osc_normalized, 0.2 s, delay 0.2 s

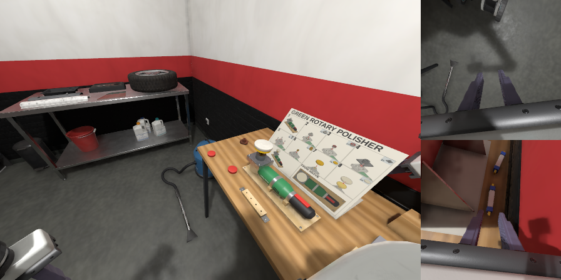R 227 -801 117, 56 -7 -82, 0 -100 8, 35. L 349 241 95, 0 0 -100, -51 86 0, 35. Base. Head -26 34. Camera 150 -38 544, 74 -36 -56, -43 -90 0

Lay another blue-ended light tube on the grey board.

[0.107, -0.012, -0.155, 0.010, 0.010, 0.001, 0.46, 0.000, 0.000, 0.000, 0.000, 0.000, 0.000, 0.46, 0.000, 0.000, 0.000, 0.000, 0.000]
